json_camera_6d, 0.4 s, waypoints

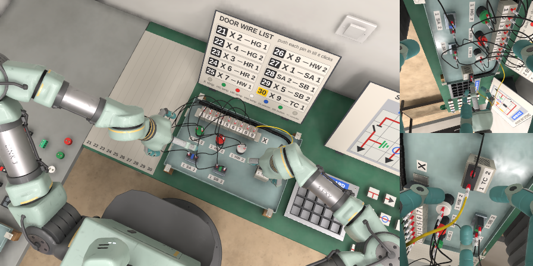R 211 102 1052, -6 13 99, -63 77 -14, 60, tips 0 -37 141, 34 19 143, -33 19 142. L -74 16 947, 38 17 91, -9 -97 22, 120, tips 0 68 147, 59 -34 147, -59 -34 147. Base. Camera 1196, 0 -27 -96
{"right": {"position": [0.211, 0.102, 1.052], "rotation": [0.777, 0.628, -0.040, -0.627, 0.767, -0.139], "gripper": 0.060, "thumb": [0.000, -0.037, 0.141], "index": [0.034, 0.019, 0.143], "middle": [-0.033, 0.019, 0.142]}, "left": {"position": [-0.074, 0.016, 0.947], "rotation": [-0.922, 0.159, 0.354, -0.086, -0.973, 0.215], "gripper": 0.120, "thumb": [0.000, 0.068, 0.147], "index": [0.059, -0.034, 0.147], "middle": [-0.059, -0.034, 0.147]}, "base": [0.000, 0.000, 0.000]}

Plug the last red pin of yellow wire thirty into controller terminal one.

{"right": {"position": [0.213, 0.095, 1.015], "rotation": [0.777, 0.628, -0.042, -0.627, 0.766, -0.141], "gripper": 0.077, "thumb": [0.000, -0.046, 0.147], "index": [0.040, 0.023, 0.146], "middle": [-0.041, 0.023, 0.147]}, "left": {"position": [-0.077, 0.012, 0.946], "rotation": [-0.877, 0.443, 0.187, -0.388, -0.882, 0.268], "gripper": 0.120, "thumb": [0.000, 0.068, 0.147], "index": [0.059, -0.034, 0.147], "middle": [-0.058, -0.034, 0.146]}, "base": [0.000, 0.000, 0.000]}
